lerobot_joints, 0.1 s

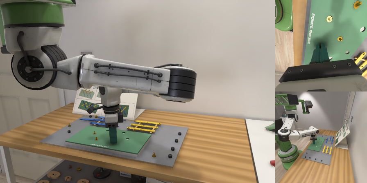R joints 66 81 -108 128 -109 82 -55, 623 -14 41, 0 0 -100, 87 50 0, 5. Torso joints 413. Base. Camera -76 -484 461, 87 43 -25, 44 -90 -4
{"j1.pos": 66.2, "j2.pos": 80.8, "j3.pos": -107.8, "j4.pos": 128.1, "j5.pos": -108.6, "j6.pos": 82.0, "j7.pos": -55.3, "grip.pos": 5, "t1.pos": 413.0, "forward.pos": 0.0, "left.pos": 0.0, "turn_left.pos": 0.0}

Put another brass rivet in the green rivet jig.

{"j1.pos": 66.2, "j2.pos": 80.8, "j3.pos": -107.8, "j4.pos": 128.1, "j5.pos": -108.6, "j6.pos": 82.0, "j7.pos": -55.3, "grip.pos": 21, "t1.pos": 413.0, "forward.pos": 0.2, "left.pos": -0.1, "turn_left.pos": 0.0}
